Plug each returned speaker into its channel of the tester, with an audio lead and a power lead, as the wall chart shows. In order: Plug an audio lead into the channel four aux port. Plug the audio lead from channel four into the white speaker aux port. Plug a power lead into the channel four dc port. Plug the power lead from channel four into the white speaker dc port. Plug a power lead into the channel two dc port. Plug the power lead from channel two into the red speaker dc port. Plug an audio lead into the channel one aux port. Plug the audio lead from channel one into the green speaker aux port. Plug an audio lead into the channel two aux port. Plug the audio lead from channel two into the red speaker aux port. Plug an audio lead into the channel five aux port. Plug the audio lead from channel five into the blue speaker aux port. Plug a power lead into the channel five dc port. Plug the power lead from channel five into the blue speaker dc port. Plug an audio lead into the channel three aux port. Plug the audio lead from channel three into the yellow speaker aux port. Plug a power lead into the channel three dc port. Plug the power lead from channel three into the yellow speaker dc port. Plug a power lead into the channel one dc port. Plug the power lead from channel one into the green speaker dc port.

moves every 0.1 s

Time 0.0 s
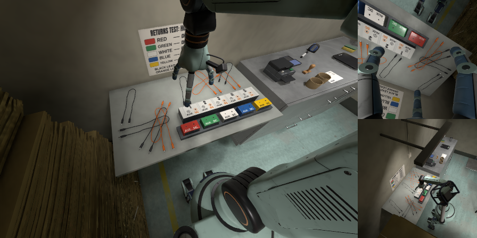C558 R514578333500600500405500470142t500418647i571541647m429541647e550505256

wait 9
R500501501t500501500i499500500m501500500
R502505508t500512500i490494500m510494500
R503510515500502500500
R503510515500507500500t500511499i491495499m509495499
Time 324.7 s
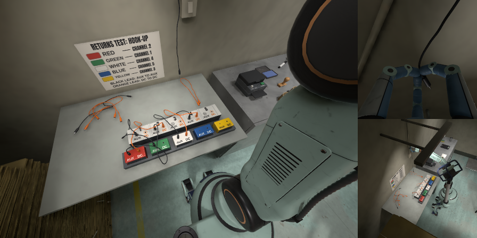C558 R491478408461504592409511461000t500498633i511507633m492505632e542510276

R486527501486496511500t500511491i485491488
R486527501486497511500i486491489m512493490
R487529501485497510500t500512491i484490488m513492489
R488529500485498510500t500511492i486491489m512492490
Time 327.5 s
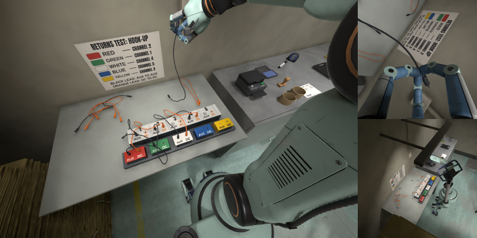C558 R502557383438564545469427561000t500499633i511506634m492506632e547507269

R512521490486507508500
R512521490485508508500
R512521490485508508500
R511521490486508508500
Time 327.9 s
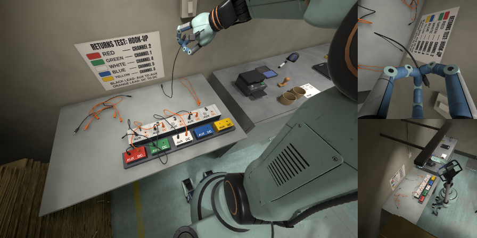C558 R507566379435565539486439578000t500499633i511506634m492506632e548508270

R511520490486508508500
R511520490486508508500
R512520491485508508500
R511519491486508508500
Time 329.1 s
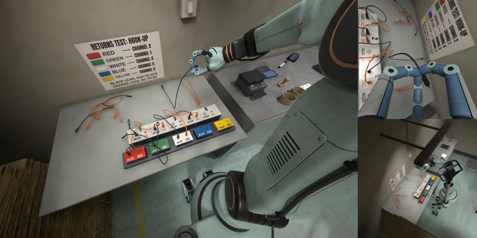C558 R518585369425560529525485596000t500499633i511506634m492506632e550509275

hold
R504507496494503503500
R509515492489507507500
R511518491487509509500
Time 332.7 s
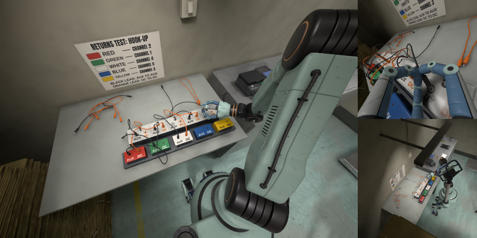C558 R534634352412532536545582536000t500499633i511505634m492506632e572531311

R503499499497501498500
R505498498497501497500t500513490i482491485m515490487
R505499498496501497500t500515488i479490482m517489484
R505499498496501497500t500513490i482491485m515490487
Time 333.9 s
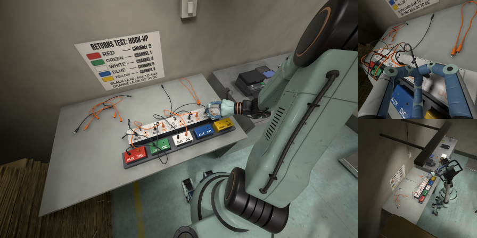C558 R539633350418546534555580524000t500500632i511505633m493506632e569524303

hold
hold
hold
hold
R500503500t500518482i475486474m522485476
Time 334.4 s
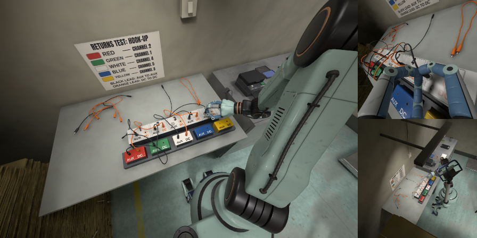C558 R539633350418546534555580524000t500500632i511505633m493506632e569524303

R500505499t500520480i473485471m524484473
R500506499499500500500
R500507500
R501508500
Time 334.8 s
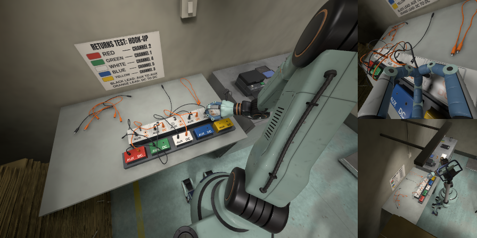C558 R539634349418546534555580523000t500500632i511505633m493506632e570525304

R501509500
R500509500
R500510500
hold
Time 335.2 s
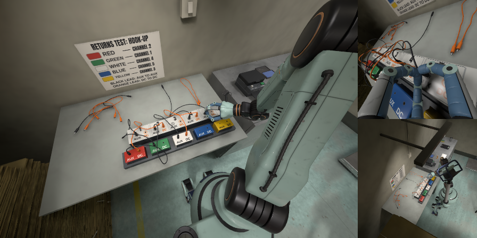C558 R540636349418546534555580524000t500498632i511503633m493505632e571527306

hold
hold
R500503500t500518483i475489475m521487477
R500500500t500501494i489497488m507495489
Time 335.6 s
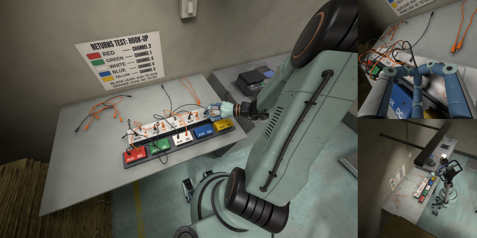C558 R540636349418546534555580523000t500498632i511504633m493505632e571526306

Rt500481500i507507498m490505499
R500501500t500477502i513511500m483509501
Rt500475504i514513501
Ri513511502
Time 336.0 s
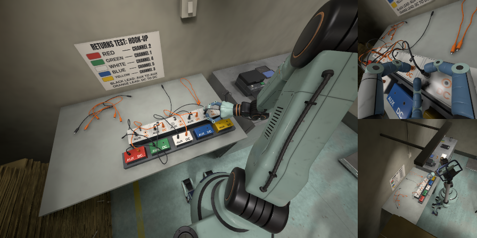C558 R539636349418546534555580523035t500474634i523513632m479512632e571526305

Rt500495500i505503501
R501499500t500500499i500499500
R505493498i498498500
R509486497
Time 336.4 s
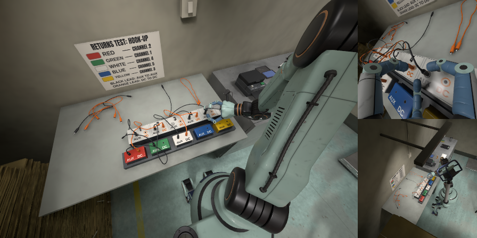C558 R541634349418546534555580523040t500472633i525514633m476514633e571526304

R512479496
R512473497501499500500
R508469500503497497500
R503469503505495495500
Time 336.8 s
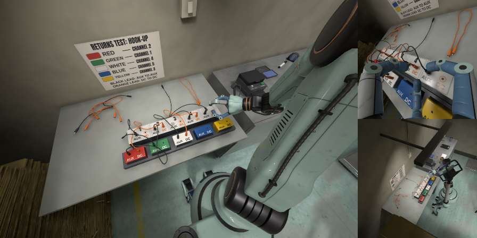C558 R545624348418547533556579526040t500472633i524514633m476514633e568519295

R498472505508492492500
R495477507510489491500
R492481510510487491500
R489484512509487491500
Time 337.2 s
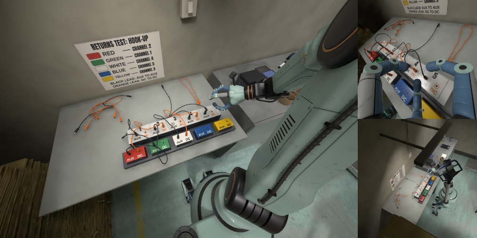C558 R543613351421555527560565546040t500472633i524514633m476514633e562514288

R486487515509486491500
R485490516509485492500
R485492517508485492500
R484493518508486492500
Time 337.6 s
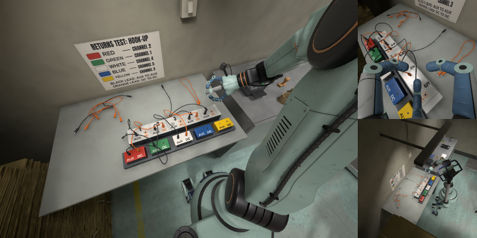C558 R536609358423562516555550566040t500472633i524514633m476514633e558514287

R482493518508486492500
R482494518509486493500
R482494519509486493500
R481495520509486492500
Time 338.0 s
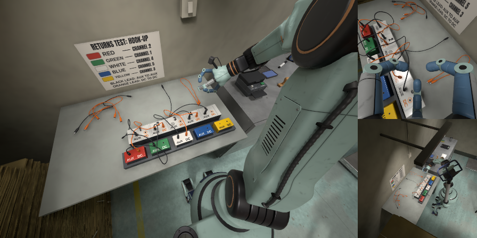C558 R529606366428569509544535583040t500472633i524514633m476514633e555515291

R480495520509485492500
R480496520509486493500
R479496521509486493500
R479497521509486492500
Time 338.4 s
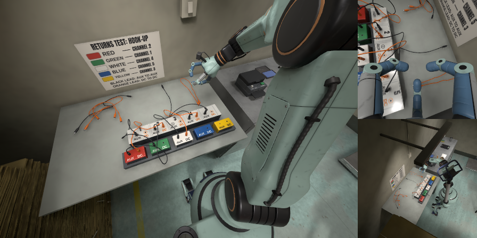C558 R520605374436577503527519594040t500472633i524514633m476514633e552517295

R478498522510486492500
R477498523510487493500
R477499523510487493500
R476500523511487492500
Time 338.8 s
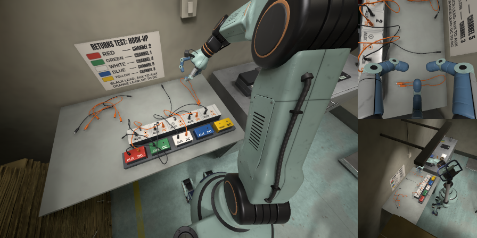C558 R511604384445583502508503600040t500472633i524514633m476514633e547521301

R476500523511487492500
R475501524511487492500
R474503525511487492500
R474504525511487493500
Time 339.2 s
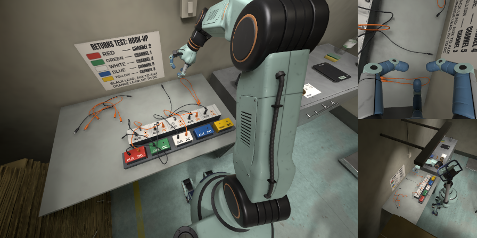C558 R500605395455589506487487598040t500472633i524514633m476514633e541527308

R474506526511488492500
R474508526512488492500
R472510526512488492500
R472512526512488492500
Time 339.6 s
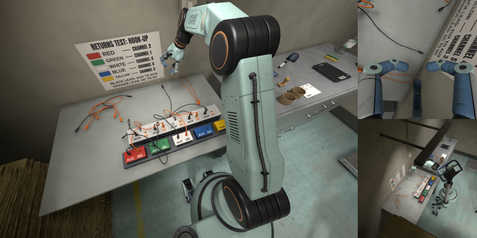C558 R489609407464592513467474591040t500472633i524514633m476514633e534535315

R472515526512488491500
R473519525511489491500
R476526523510489490500
R480534520509488489500
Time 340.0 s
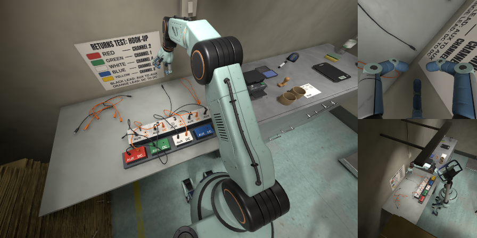C558 R478619418475594522447468579040t500472633i524514633m476514633e525547323

R485541514508488488500
R489543509506490488500
R493540506505491489500
R494535504504492491500
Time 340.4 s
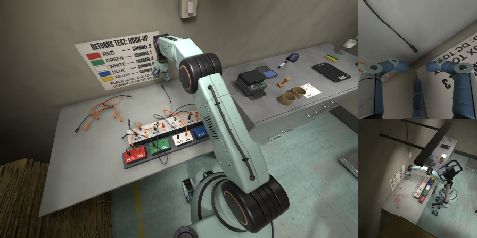C558 R475636422488596526431473567040t500472633i524514633m476514633e518560327

R497528503503495494500
R499522501
R500512500
R500504500
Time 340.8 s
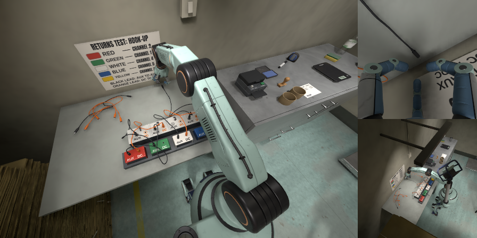C558 R474644422490596528428474565040t500472633i524514633m476514633e515564329

hold
hold
R501507498t500505500i496498500m504498500
R502515495
R503520494i496498500m504498500
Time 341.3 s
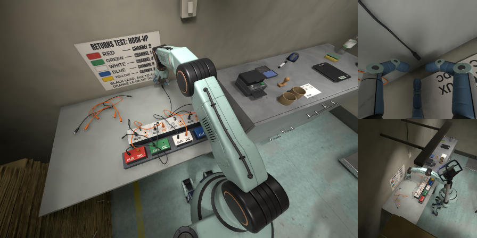C558 R474647421490596528428474565034t500476633i522513633m478512633e515564329

R503522494t500503500i496498500m504498500
R503522494t500503500i496498500m503498500
R503521495t500499500i499500500m501500500
R502518497t500504497i493496496m508496496
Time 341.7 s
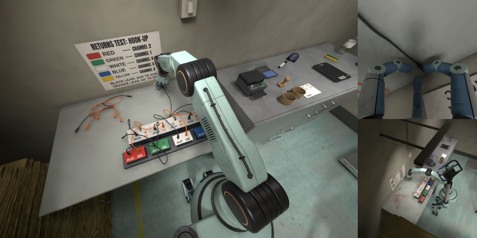C558 R475655419490596528428474565026t500479633i518511633m482511633e516565329

R501515498t500502500i499499500m501499500
R500512499t500505497i493496496m507496496
R500508500t500500501i502501502m497501502
R500507500
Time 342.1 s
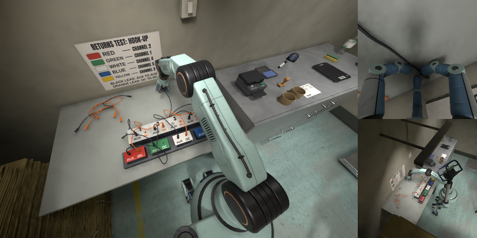C557 R476661419490596528428474565017t500482630i514508630m487508630e515567330

Rt500497503
Rt500497503
hold
Rt500504502i496498500m504498500
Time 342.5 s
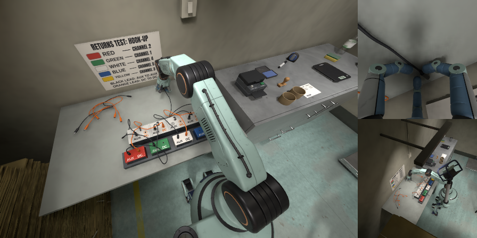C557 R476661419491596527428475565022t500482631i517510633m483510633e515567330

R499507501
Rt500504501i496497500m505498500
R498508502t500504501i496497500m505497500
R498509502t500504501i496497500m504497500
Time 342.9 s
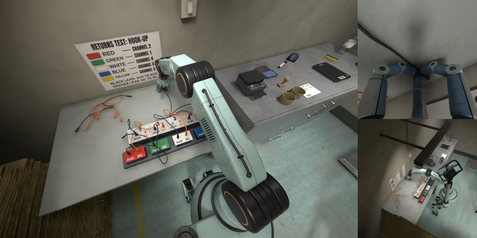C557 R476661419491596527428475565010t500488632i512507633m488507633e515567330

R498509501i495498500m505497500
R498509501t500503501i495498500m505497500
R498509502t500503501i495497500m505497500
R498509502t500504501i495497499m505497499
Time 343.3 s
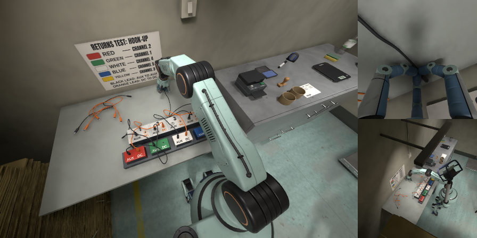C557 R476661419491596527428475565002t500492632i509505634m492503634e515567330

Rt500504501i499499499m506498499
Rt500504501m506498499
Rt500499501m506498499
Rt500501500i498497498m503499498
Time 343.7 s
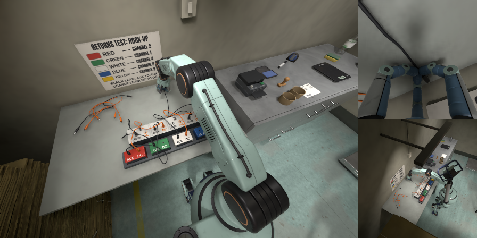C557 R476661419491596528428474565001t500493633i509507634m494503634e515567330

Rt500506495i489492491m510494491
Rt500513491i482488484m517490483
R499506501t500516487i478486478m522487477
R498502501
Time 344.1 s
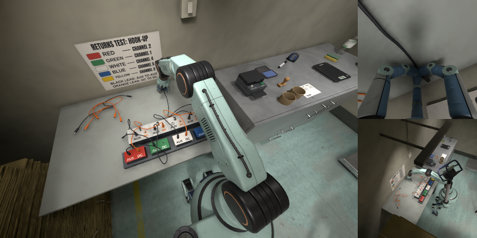C557 R476661419491596527428475565000t500494632i508506633m494502633e515567330

R498496501
R499490501
R500484501t500515488i481488481m520489480
R500481500t500511492i485490487m516492486
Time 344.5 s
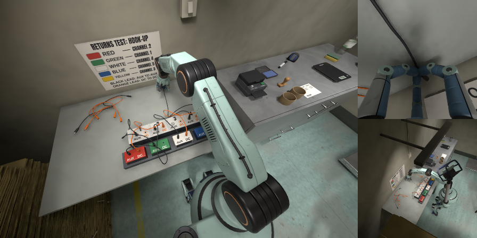C558 R476657419490596528428474565000t500494632i508505633m494502633e516565329

R500482500t500508495i489493491m512494491
R500484500
R500490500
hold
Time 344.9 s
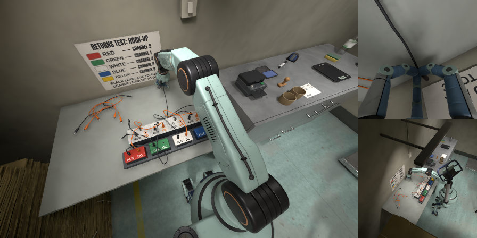C558 R476651419490596528428474565000t500493633i508506634m494502634e516562328

hold
hold
R503501497498501499500
R506502495495501499500
R508504493494502498500
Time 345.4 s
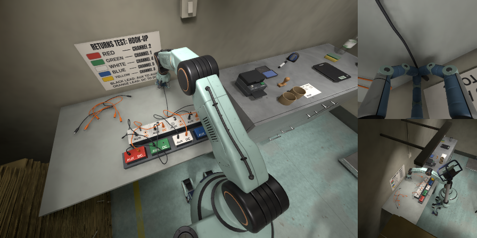C558 R477651417491597525429477566000t500493633i508506634m494502634e516562328

R509505492493503498500
R510505490491503497500
R512505489490503497500
R512506489490503497500
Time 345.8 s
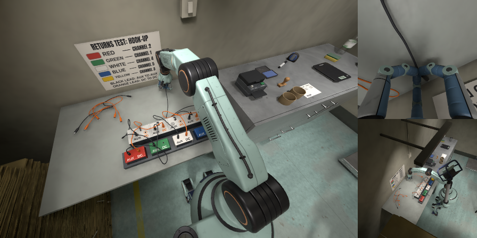C558 R481653413496599513431488571000t500493633i508506634m494502634e517565329

R512507489491503497500
R511507490492503497500
R510507491493503498500
R509509492
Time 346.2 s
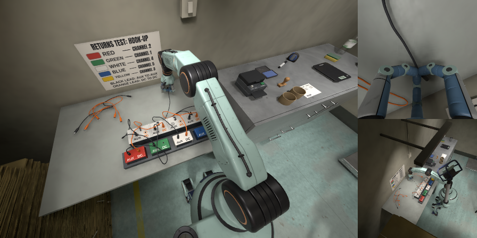C558 R486656408499600501434499575000t500493633i508506634m494502634e518568331

R508511493
R504510495
R501509498
hold
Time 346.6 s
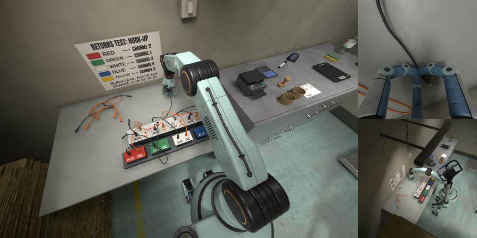C558 R488660406500600500434500575000t500493633i508506634m494502633e519567331

hold
Rt500510493i487491488m514493488
Rt500511491i485490486m516492486
Rt500512491i484490485m517491485
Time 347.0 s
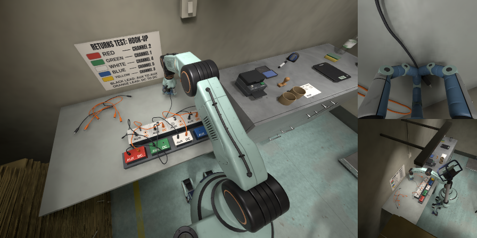C558 R488661406500600500434500575000t500493633i508506634m494502633e519567331

Rt500506494i489493490m511495490
Rt500496498i500499496m499502496
Rt500488501i507503499m490507499
R500501500t500487502i509504500m489508501
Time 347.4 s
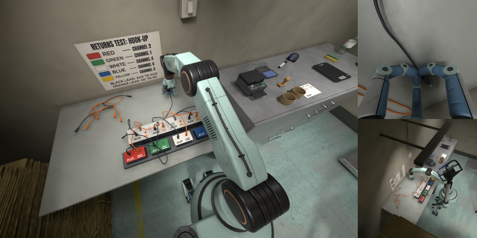C558 R488661406500600500434500575004t500490631i509506631m492504631e519567331

Rt500489502i508505501m490507502
Rt500496500i504502501m496503501
Rt500500499i501501500
hold
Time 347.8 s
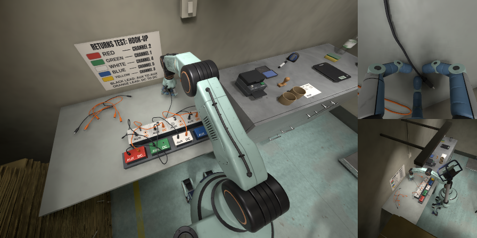C558 R488661406500600500434500575023t500480633i517510633m483510633e519567331

R500502501t500501500
R500503503
R500504503
R500504503
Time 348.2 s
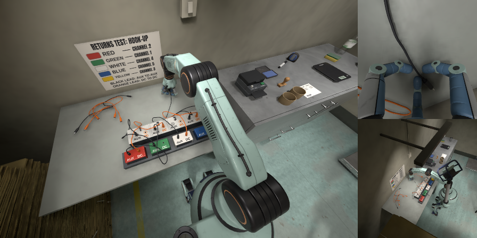C558 R488662407500600500434500575022t500481632i516509632m484510632e519569332

R500504502
hold
Rm499500501
hold
Rt500504501i496498501m503498501
hold
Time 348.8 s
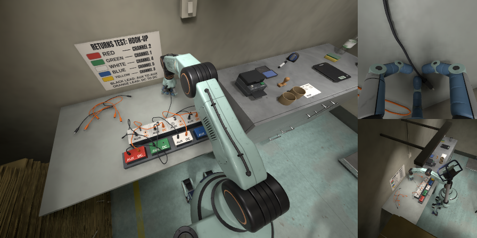C558 R488662408500600500434500575020t500482632i516509632m485509632e519570332

Rt500504501m504498501
Rt500504500i496498500m504498500
Ri496498500m504498500
Rt500504500i496498500m504498500
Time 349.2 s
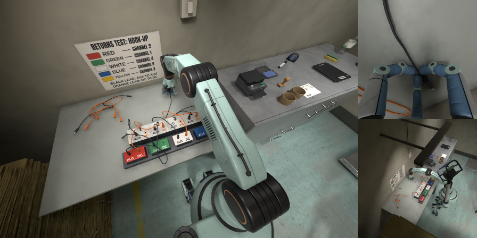C558 R488662408500600500434499575009t500488632i511506632m489506632e519570332

Rt500503501i496498501m504498501
Rt500504501
Rt500504500i496498500m504498500
Rt500505500i495497500m505497500
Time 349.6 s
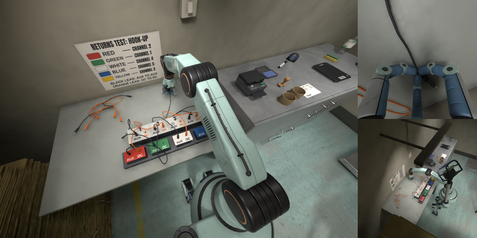C558 R488661408499600501434499575004t500490633i509505633m491505633e519570332

Rt500501499i497498499m501499499
Rt500507495i491495493m509495493
Rt500513490i483490485m517490485
Rt500518487i478488479m522487479
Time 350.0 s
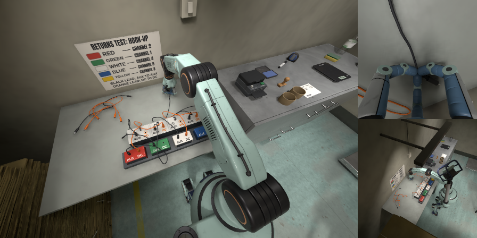C558 R488662408499600500434499575003t500491633i508505633m491505633e519570332

hold
Rt500515488m520488481
Ri480490482
hold
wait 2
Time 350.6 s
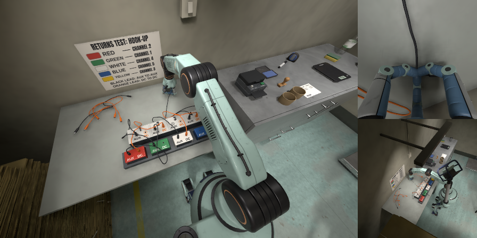C558 R488662408500600500434499575000t500495631i507503631m494503631e519570332

hold
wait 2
R501500500
R501496500
R500492500
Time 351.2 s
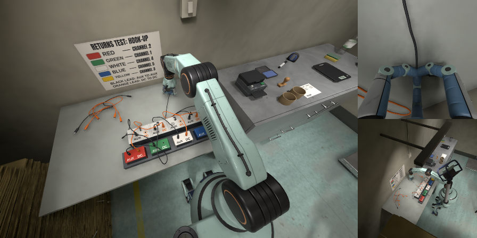C558 R488661407500600500434500575000t500495631i507503631m494503631e519569332

R500488500
R500486500
R500484500
R500484500
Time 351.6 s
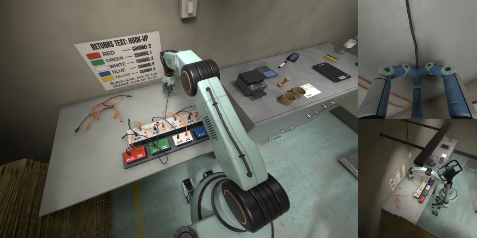C558 R488656408500600500434500575000t500495631i507503631m494503631e519566331

R500485500
R500491500
hold
hold
